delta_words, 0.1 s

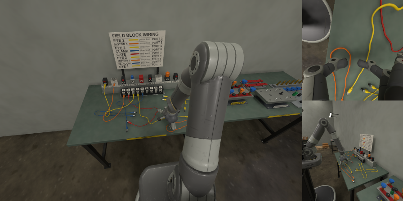R 134 780 494, 0 99 16, -37 -15 92, 24, tips 0 -25 158, 30 124 157, 0 23 160, -30 124 157. Base. Head -8 47. Camera 815, 0 73 68, 100 0 0

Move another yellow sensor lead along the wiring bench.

R up 2 tipaway 0t500499500i500500500m500501500r500500500 B500500500
